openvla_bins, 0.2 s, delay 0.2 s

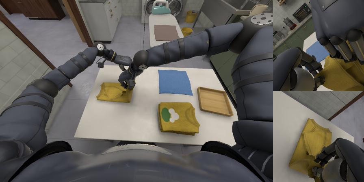R -46 -21 546, 17 54 83, -94 -16 30, 1, tips 16 43 123, 20 60 126, 4 59 126, -12 53 121, -28 55 109. L -43 -120 608, 28 53 80, -96 11 26, 2, tips 16 -42 123, 22 -59 126, 4 -58 126, -13 -51 122, -27 -53 109. Base. Head 0 57. Camera 593, 0 -54 -84

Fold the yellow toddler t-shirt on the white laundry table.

116 128 127 128 129 126 0 128 128 128 128 128 128 128 128 128 128 128 128 128 128 128 116 127 127 128 133 125 0 128 128 128 128 128 128 128 128 128 128 128 128 128 128 128 128 128 128 128 128
